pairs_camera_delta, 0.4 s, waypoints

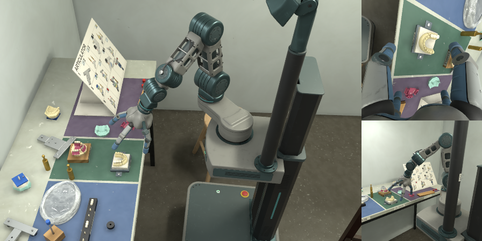R -211 63 1542, -45 67 60, -77 -63 13, 160, tips 0 -91 158, 94 0 157, 0 91 158, -95 0 157. Base. Camera 1221, 2 -71 -70

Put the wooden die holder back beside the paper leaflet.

position x=+1 y=-11 z=+9 rotation rx=+1.5 ry=-1.9 rz=-2.6 grip=-18 thumb thumb_x=+0 thumb_y=+11 thumb_z=+0 index index_x=-14 index_y=+0 index_z=+0 middle middle_x=+0 middle_y=-11 middle_z=+0 ring ring_x=+14 ring_y=+0 ring_z=+0 | base forward=+0 left=+0 turn_left=+0.0
